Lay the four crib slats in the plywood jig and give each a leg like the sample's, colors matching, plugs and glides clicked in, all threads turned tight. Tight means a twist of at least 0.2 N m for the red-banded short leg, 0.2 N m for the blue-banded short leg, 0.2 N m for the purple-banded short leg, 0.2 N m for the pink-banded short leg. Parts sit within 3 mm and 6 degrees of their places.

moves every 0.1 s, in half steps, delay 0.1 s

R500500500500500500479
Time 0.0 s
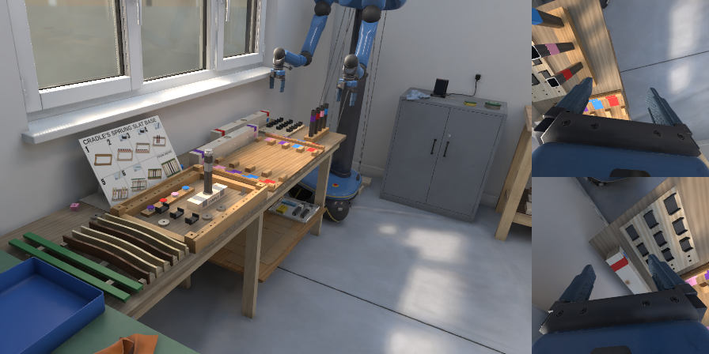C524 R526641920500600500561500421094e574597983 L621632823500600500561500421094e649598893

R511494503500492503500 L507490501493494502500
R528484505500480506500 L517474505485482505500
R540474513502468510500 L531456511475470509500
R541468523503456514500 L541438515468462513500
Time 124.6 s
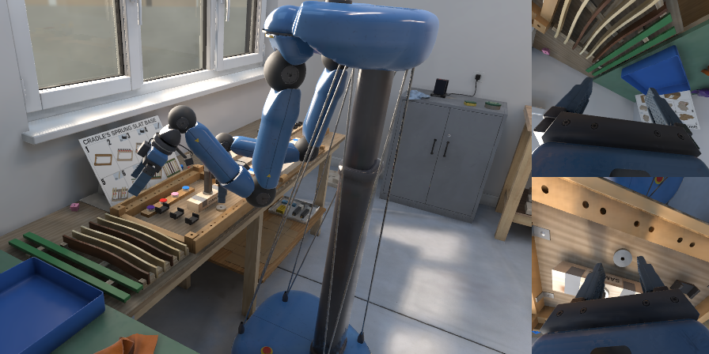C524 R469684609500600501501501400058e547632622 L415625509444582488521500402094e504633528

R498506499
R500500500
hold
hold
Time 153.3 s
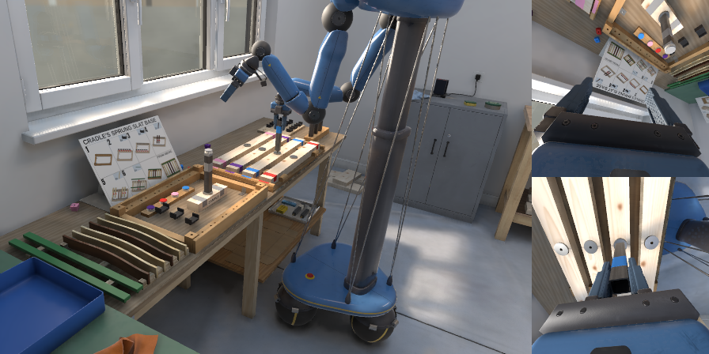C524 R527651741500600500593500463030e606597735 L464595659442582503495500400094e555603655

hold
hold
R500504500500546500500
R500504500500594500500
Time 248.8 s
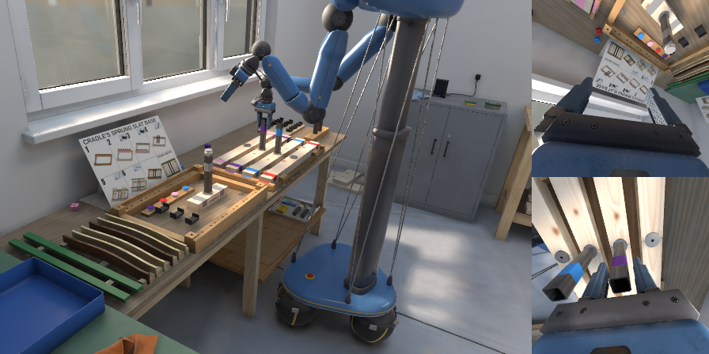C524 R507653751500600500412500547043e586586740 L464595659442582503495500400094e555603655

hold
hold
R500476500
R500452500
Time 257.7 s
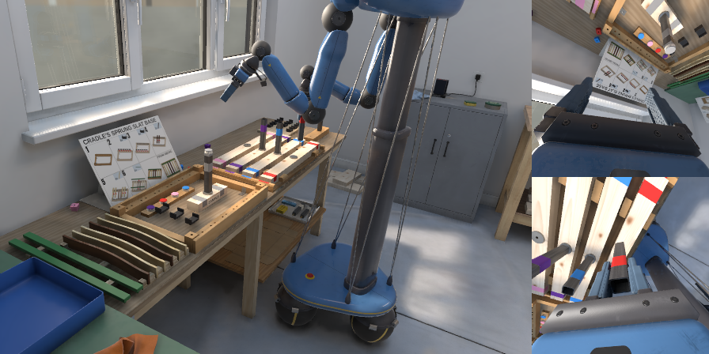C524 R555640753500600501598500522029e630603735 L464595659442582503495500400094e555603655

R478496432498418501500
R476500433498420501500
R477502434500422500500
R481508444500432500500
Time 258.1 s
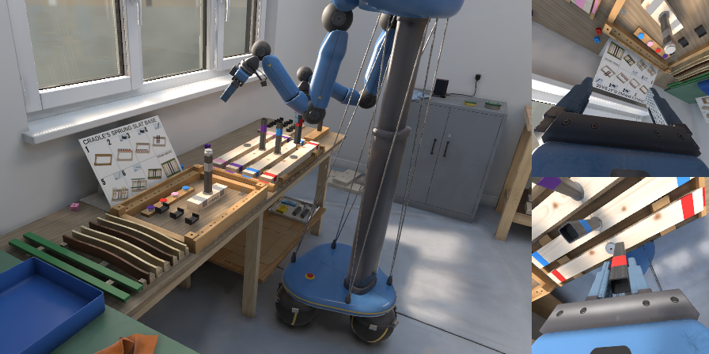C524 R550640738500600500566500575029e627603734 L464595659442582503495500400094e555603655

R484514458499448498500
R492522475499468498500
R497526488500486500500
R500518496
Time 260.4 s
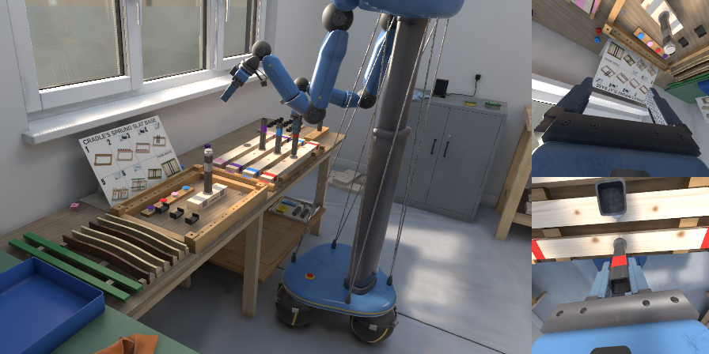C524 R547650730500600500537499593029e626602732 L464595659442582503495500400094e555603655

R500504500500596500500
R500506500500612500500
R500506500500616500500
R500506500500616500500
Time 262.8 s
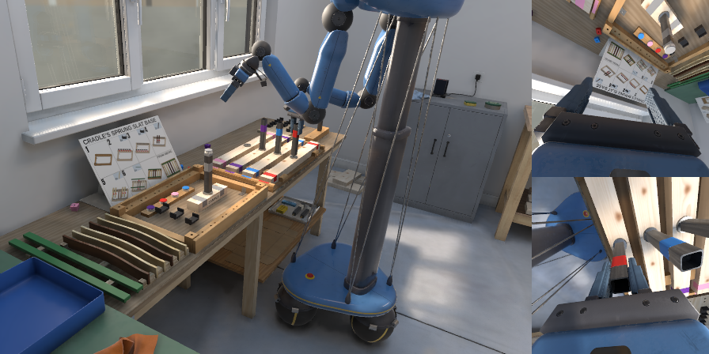C524 R547651730500600500418499558029e626602733 L464595659442582503495500400094e555603655

R503506501500608500500
R501506502500566500500
R501506502500524500500
hold
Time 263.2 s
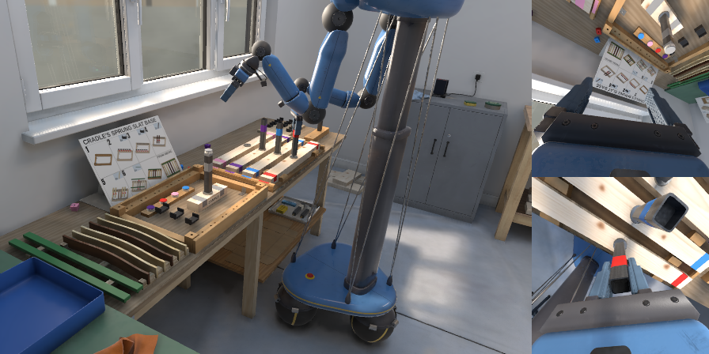C524 R547651730500600500477500597029e626602733 L464595659442582503495500400094e555603655

hold
R501506502500500500514
hold
hold
hold
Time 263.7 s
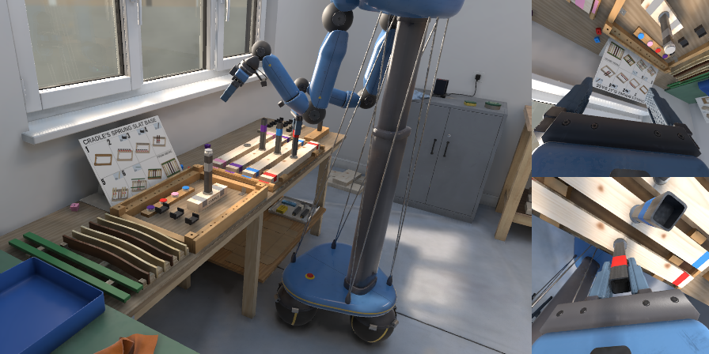C524 R547651730500600501478499598036e626602733 L464595659442582503495500400094e555603655

hold
hold
R502498499500492500500
R502498499500452500500
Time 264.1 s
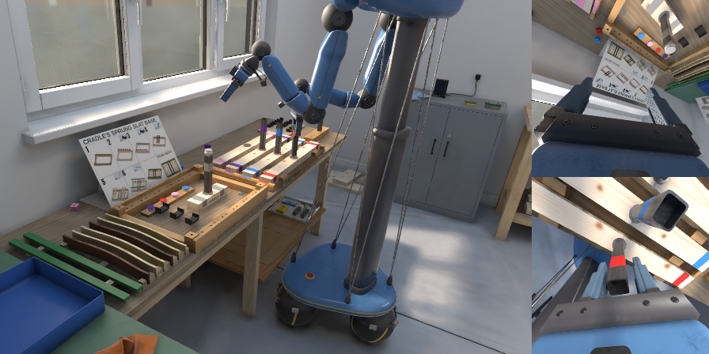C524 R547652730500600500477500597043e626603733 L464595659442582503495500400094e555603655

R500500500500410500500
R500500500500392500500
R500500500500390500500
R500500500500390500500
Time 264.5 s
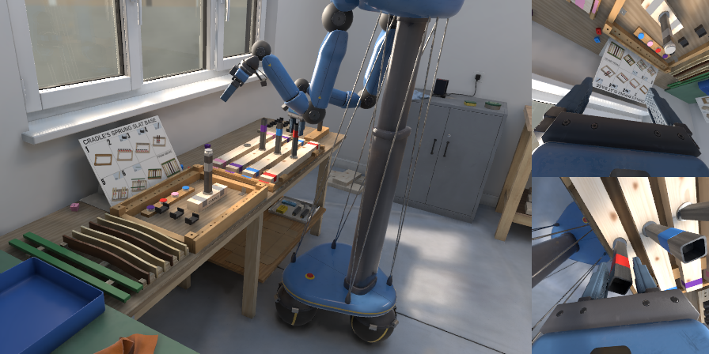C524 R547652730500600500429500570043e627603733 L464595659442582503495500400094e555603655

R500500500500388500500
R500500500500388500500
R500500500500388500500
R500500500500388500500
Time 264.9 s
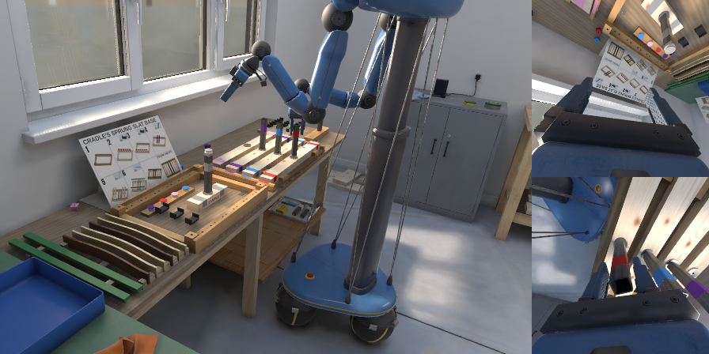C524 R547652730499600500402499482043e627603733 L464595659442582503495500400094e555603655

R500500500500388500500
R500500500500388500500
R500500500500388500500
R502498499502388499500
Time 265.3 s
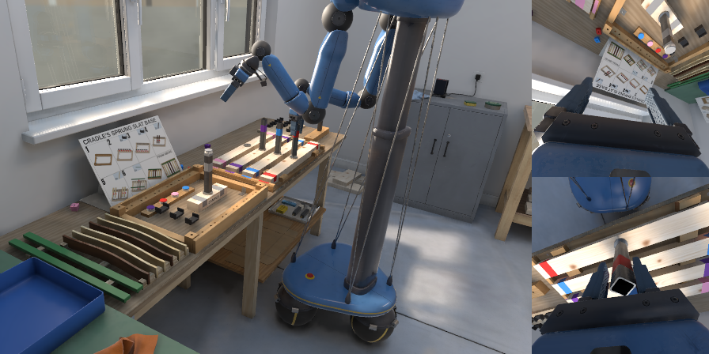C524 R547652730499600500440499420043e627603733 L464595659442582503495500400094e555603655

R502498499502388499500
R500500500500388500500
R500500500500390500500
R500500500500388500500
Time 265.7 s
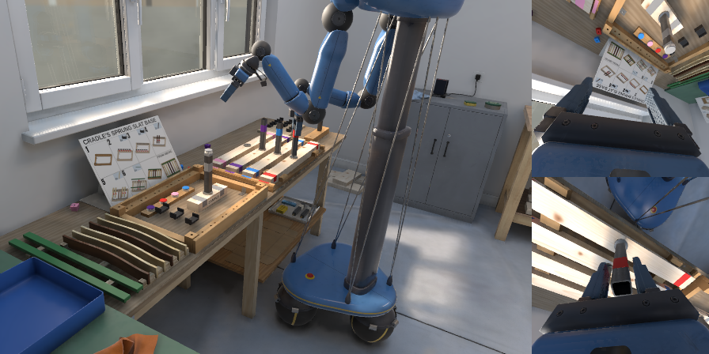C524 R547652730500600500522500402043e627603733 L464595659442582503495500400094e555603655

R500500500500388500500
R501500502500388500500
R500500500500388500500
R500498500500388500500
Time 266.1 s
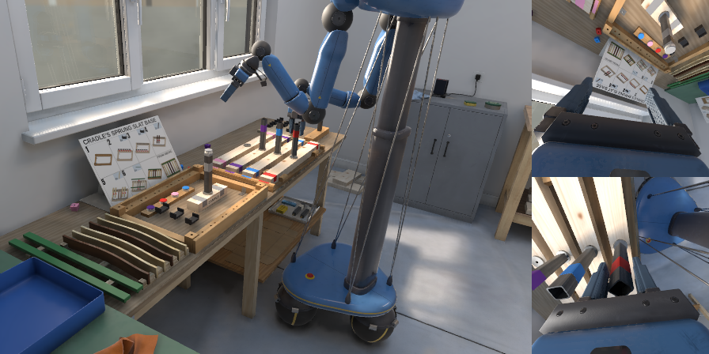C524 R547652730500600500593500462043e627603733 L464595659442582503495500400094e555603655

R500498500500396500500
R500500500500436500500
hold
hold
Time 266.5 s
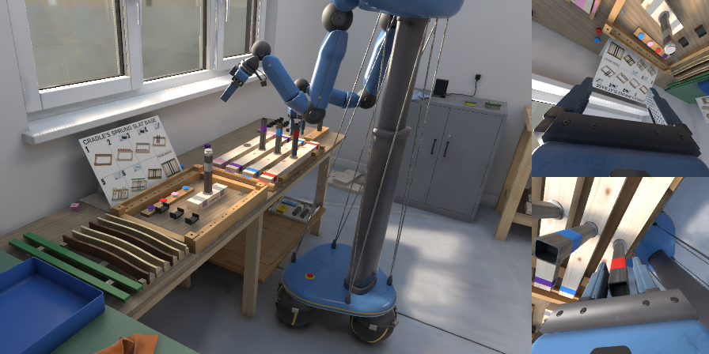C524 R547652730500600500598500522043e626602733 L464595659442582503495500400094e555603655

hold
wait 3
R499496498
R498492497500502500460
R499494498500504500460
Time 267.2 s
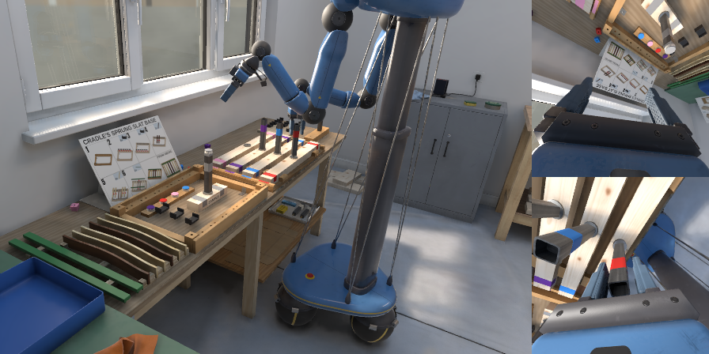C524 R547652730500600500598500521043e626602733 L464595659442582503495500400094e555603655

R500498500500502500460
hold
hold
R500500500500500500468
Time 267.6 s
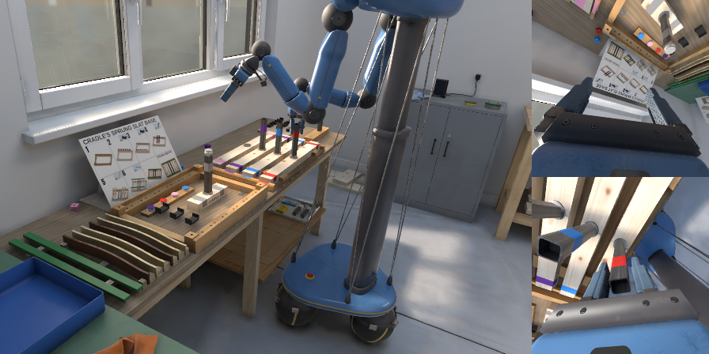C524 R547651730500600500598500520032e626602733 L464595659442582503495500400094e555603655

R502500499500508500500
R502500499500548500500
R502500499500588500500
R500500500500606500500
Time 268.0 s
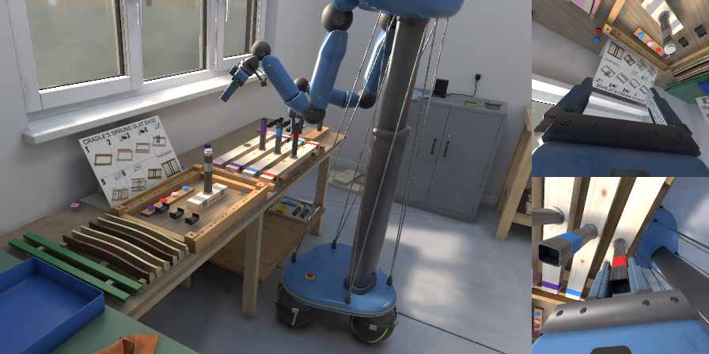C524 R547651730500600500599500512029e626602733 L464595659442582503495500400094e555603655

R500500500500610500500
R500500500500612500500
R500500500500612500500
R500500500500612500500
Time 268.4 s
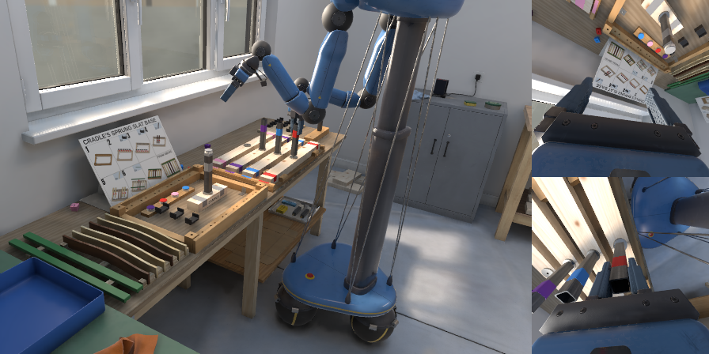C524 R547651730500600499570500429029e626602733 L464595659442582503495500400094e555603655

R500500500500612500500
R500500500500612500500
R498500501500612500500
R498500501500612500500
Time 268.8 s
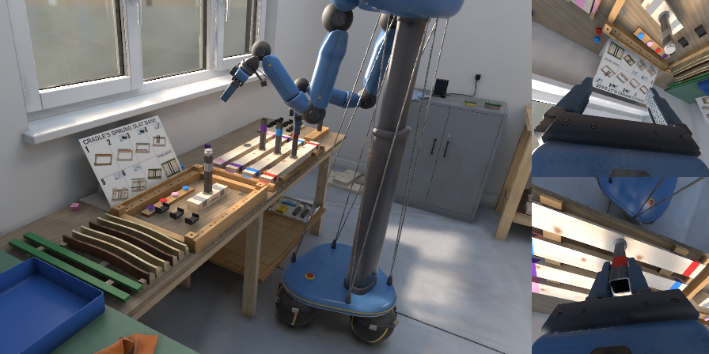C524 R547651730500600500503500400029e626603733 L464595659442582503495500400094e555603655

R500500500500610500500
R501500502500610500500
R501500502500612500500
R501500502500612500500
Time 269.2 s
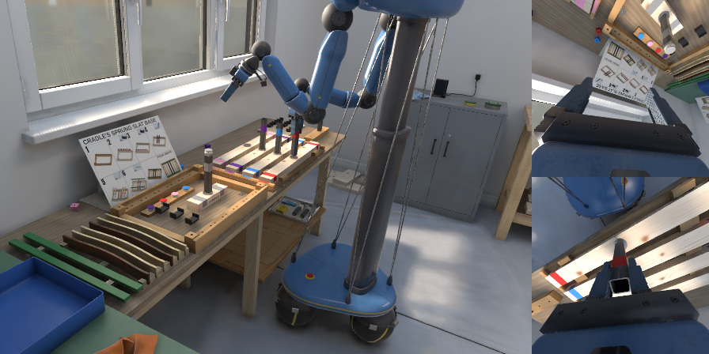C524 R547651730500600500427500431029e626603732 L464595659442582503495500400094e555603655

R501500502500612500500
R501500502500612500500
R501500502500612500500
R501500502500610500500
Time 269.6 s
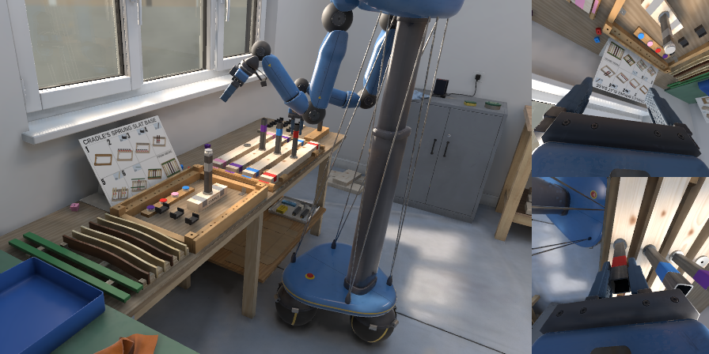C524 R547651730500600500402500521029e626602732 L464595659442582503495500400094e555603655

R501500502500612500500
R501500502500612500500
R503500501500604500514
R503500501500564500500
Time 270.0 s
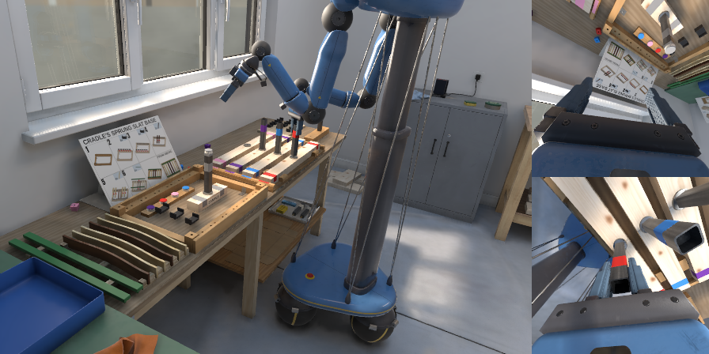C524 R547651730500600500442500582029e626602732 L464595659442582503495500400094e555603655

R503500501500522500500
hold
hold
hold
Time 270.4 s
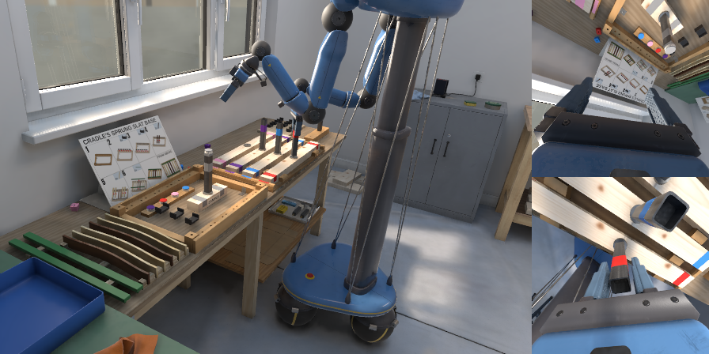C524 R547652730500600500478500598043e626602732 L464595659442582503495500400094e555603655

R499500498500492500500
R499500498500452500500
R500498500500410500500
R500498500500392500500
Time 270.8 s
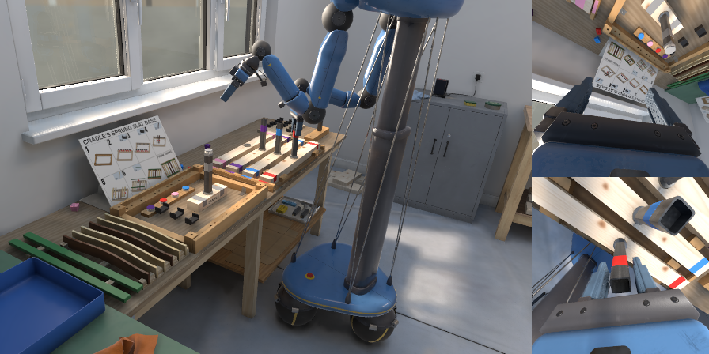C524 R547652730500600500471500596043e626602732 L464595659442582503495500400094e555603655

R500500500500388500500
R500500500500388500500
R500500500500388500500
R500500500500388500500
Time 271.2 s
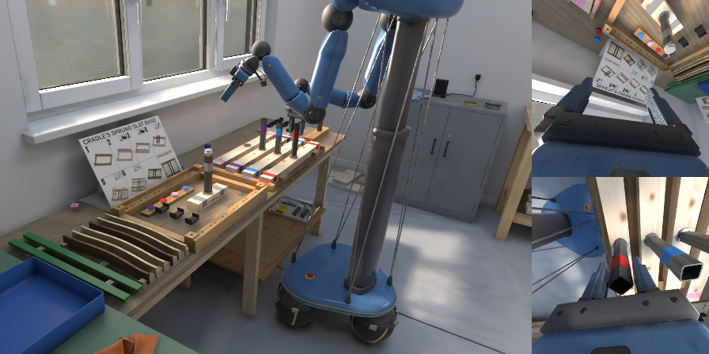C524 R547651730500600500406500534043e626602732 L464595659442582503495500400094e555603655

R500500500500388500500
R500500500500388500500
R500500500499388498500
R500498500499388498500
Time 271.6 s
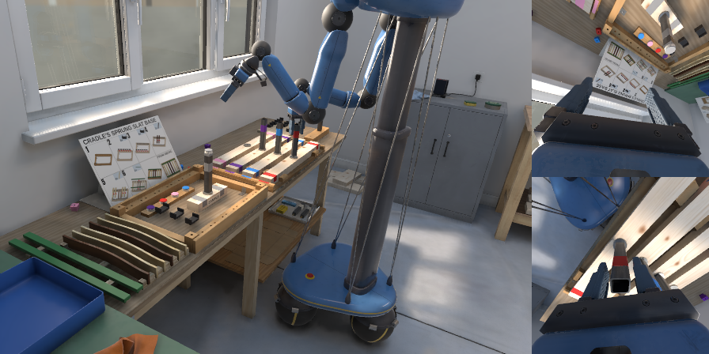C524 R547652730499600500408500461043e626603732 L464595659442582503495500400094e555603655

R500498500500388500500
R500500500500388500500
R502500499500388500500
R500498500500390500500
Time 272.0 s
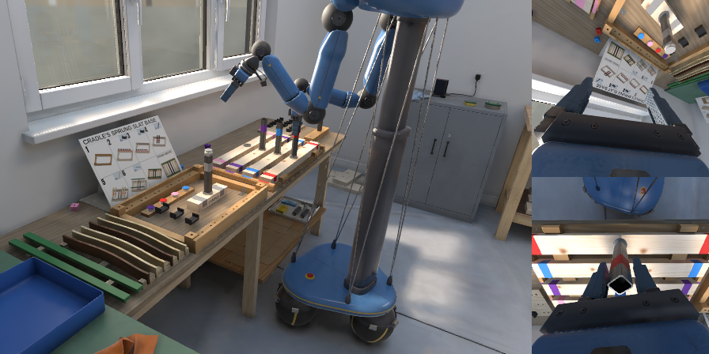C524 R547652730500600500480500402043e626602733 L464595659442582503495500400094e555603655

R500500500500388500500
R500500500500388500500
R500500500500388500500
R500500500500388500500
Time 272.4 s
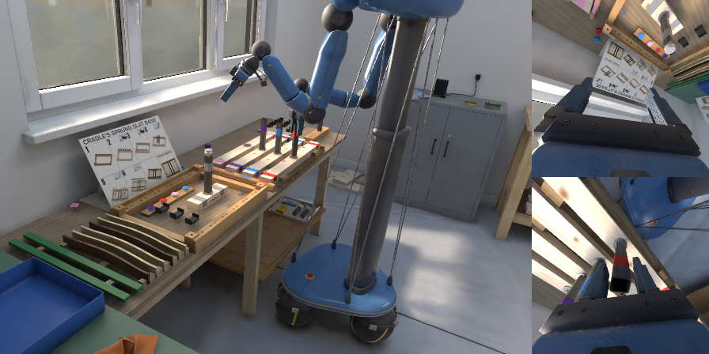C524 R547652730500600500561500421043e626602732 L464595659442582503495500400094e555603655

R500500500500388500500
R502498499500388500500
R502498499500396500500
R500500500500436500500
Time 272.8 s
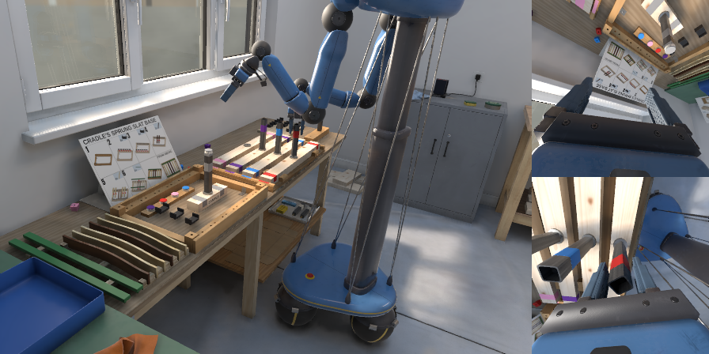C524 R547652730500600500599499483043e626602732 L464595659442582503495500400094e555603655

hold
hold
hold
hold
hold
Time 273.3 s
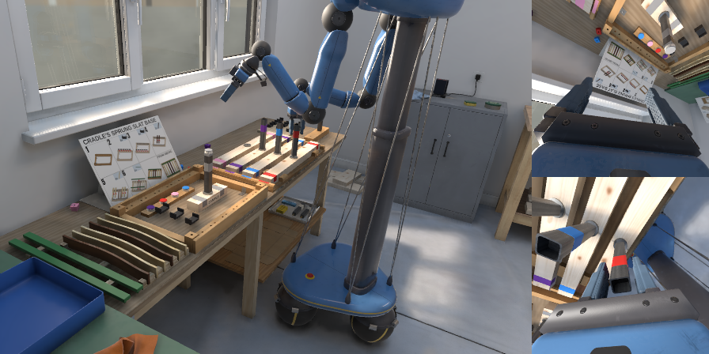C524 R547651730501600500598499522043e626602732 L464595659442582503495500400094e555603655

hold
R500500500500500500460
R500500500500500500460
R500498500500500500460
R500498500500500500465
hold
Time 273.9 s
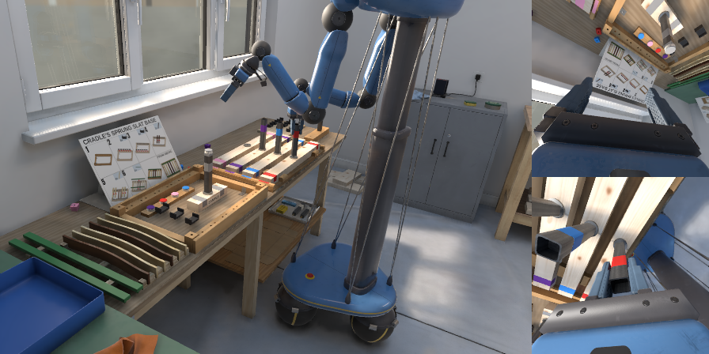C524 R547652730501600500598499522030e626602732 L464595659442582503495500400094e555603655

hold
R500498500500524500500
R500500500500570500500
R500500500500602500500
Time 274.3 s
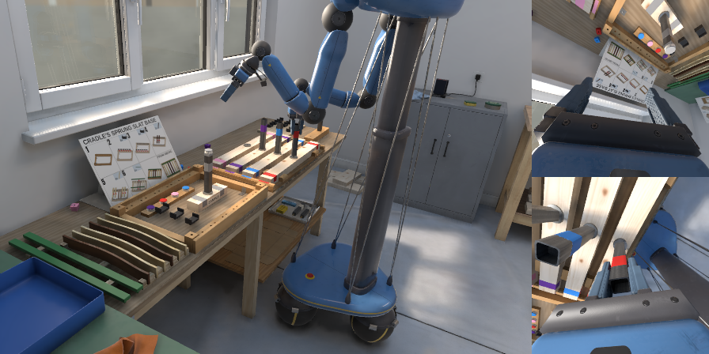C524 R547652730501600500599499515029e626602732 L464595659442582503495500400094e555603655

R500500500500610500500
R500500500500612500500
R500500500500612500500
R501500502500612500500
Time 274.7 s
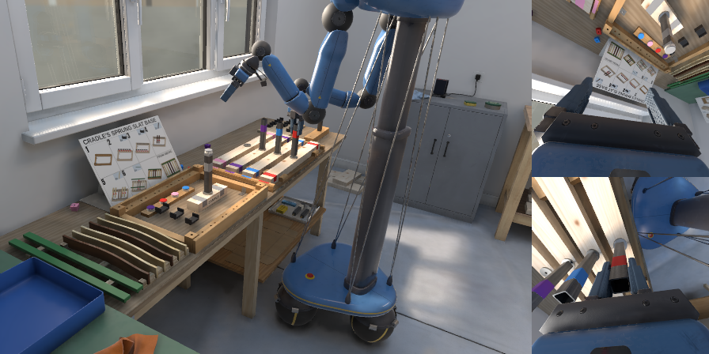C524 R547652730500600500572500430029e626602733 L464595659442582503495500400094e555603655

R501500502500612500500
R500500500500612500500
R500500500500612500500
R501500502500612500500
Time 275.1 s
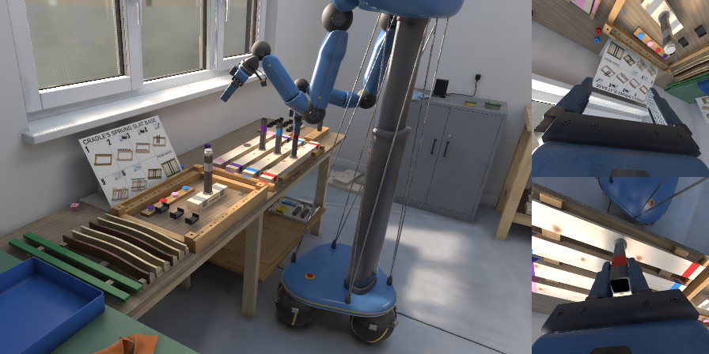C524 R547652730500600500494500400029e626602733 L464595659442582503495500400094e555603655

R503500501500612500500
R503500501502612499500
R500500500500612500500
R503500501500612500500
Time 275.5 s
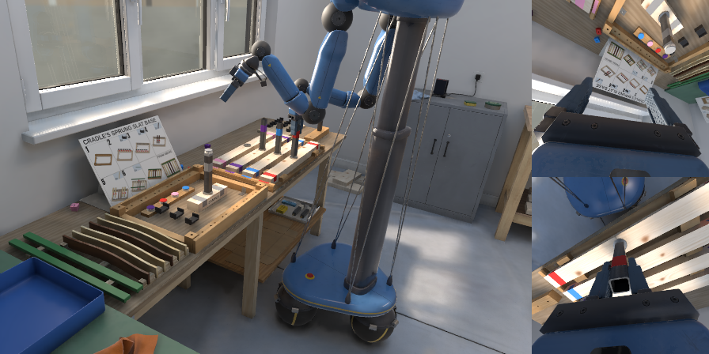C524 R547652730500600500421499439029e626603733 L464595659442582503495500400094e555603655

R503500501500612500500
R501500502500612500500
R500500500500612500500
R502500499500612500500
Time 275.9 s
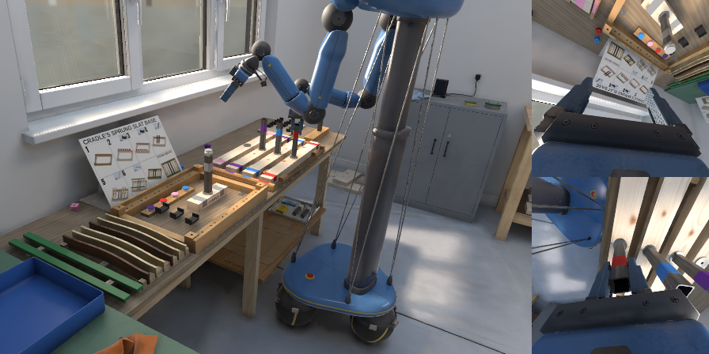C524 R547652730500600500402500520029e627603733 L464595659442582503495500400094e555603655

R503500501500612500500
R503500501500612500500
R501500502499612498500
R500500500500586500514
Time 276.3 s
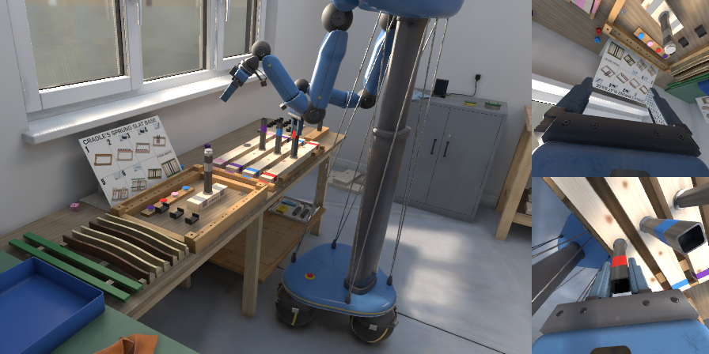C524 R547652730500600500451500587029e627603733 L464595659442582503495500400094e555603655

R502500499500540500500
hold
hold
hold
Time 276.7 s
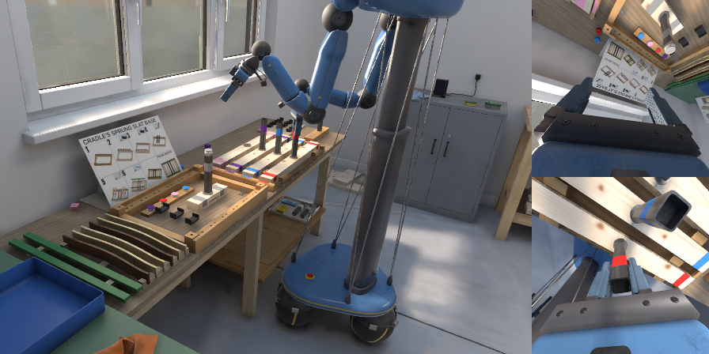C524 R547652730500600500477500597037e626603732 L464595659442582503495500400094e555603655

hold
R501498502500474500500
R501498502500430500500
R500500500500398500500
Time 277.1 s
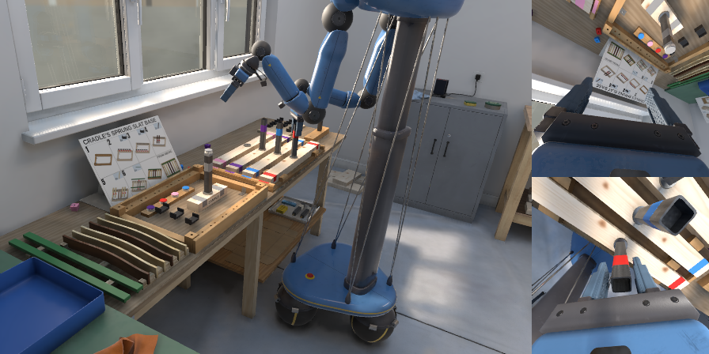C524 R547652730500600500463500593043e626603732 L464595659442582503495500400094e555603655

R499500498500390500500
R499500498500388500500
R500500500500388500500
R501500502500388500500
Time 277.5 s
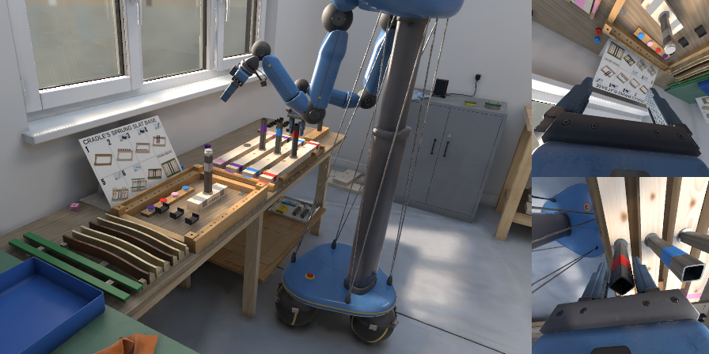C524 R547652730500600500406500534043e627603732 L464595659442582503495500400094e555603655

R500498500500388500500
R500498500500388500500
R500500500500388500500
R500500500500388500500
